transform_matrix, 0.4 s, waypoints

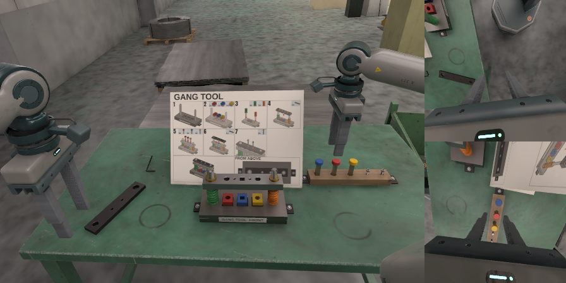R 630 -302 995, 0 1 -100, 94 -34 0, 47. L 486 378 1088, 0 1 -100, -94 34 0, 57. Base. Camera 45 193 1485, 82 -18 -54, -26 -96 -7
right matrix: 0.341 0.940 0.001 0.630 0.940 -0.341 0.005 -0.302 0.005 -0.001 -1.000 0.995; gripper: 0.047
left matrix: -0.338 -0.941 0.000 0.486 -0.941 0.338 0.005 0.378 -0.005 0.002 -1.000 1.088; gripper: 0.057
base: 0.000 0.000 0.000

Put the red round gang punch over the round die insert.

right matrix: 0.341 0.940 0.001 0.631 0.940 -0.341 0.002 -0.320 0.002 0.001 -1.000 0.974
left matrix: -0.338 -0.941 -0.001 0.486 -0.941 0.338 0.004 0.378 -0.004 0.002 -1.000 1.088
